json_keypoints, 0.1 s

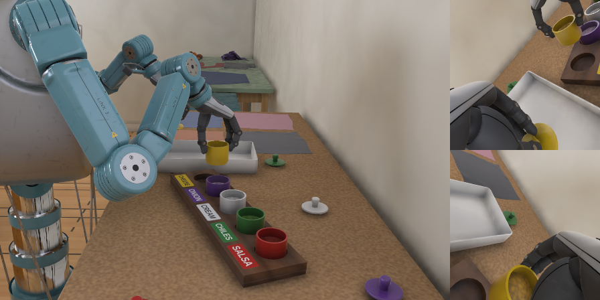R 422 -200 121, 0 -1 -100, 100 8 0, 51, tips 15 13 124, 21 79 125, 4 79 125. L 397 51 133, 0 -1 -100, -80 59 -1, 9, tips 15 -33 124, 21 -56 125, 4 -59 125. Base. Camera -26 -1120 458, 43 84 -32, 89 -45 3
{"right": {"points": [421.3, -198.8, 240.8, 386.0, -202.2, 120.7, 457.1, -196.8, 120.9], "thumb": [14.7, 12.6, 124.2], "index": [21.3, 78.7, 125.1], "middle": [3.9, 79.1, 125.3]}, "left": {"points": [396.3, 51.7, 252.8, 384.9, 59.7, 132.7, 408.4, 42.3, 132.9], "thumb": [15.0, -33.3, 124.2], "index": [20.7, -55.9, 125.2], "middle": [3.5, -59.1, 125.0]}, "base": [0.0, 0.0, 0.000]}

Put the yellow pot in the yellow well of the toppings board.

{"right": {"points": [408.2, -170.9, 231.1, 379.6, -174.3, 111.2, 435.8, -168.2, 111.0], "thumb": [15.2, 26.5, 122.4], "index": [20.4, 69.6, 124.1], "middle": [4.2, 74.1, 124.3]}, "left": {"points": [396.3, 51.7, 252.9, 388.6, 57.0, 132.9, 404.7, 45.1, 133.0], "thumb": [15.5, -40.8, 122.3], "index": [21.2, -52.7, 124.0], "middle": [3.9, -55.3, 123.4]}, "base": [-0.1, 0.0, 0.000]}
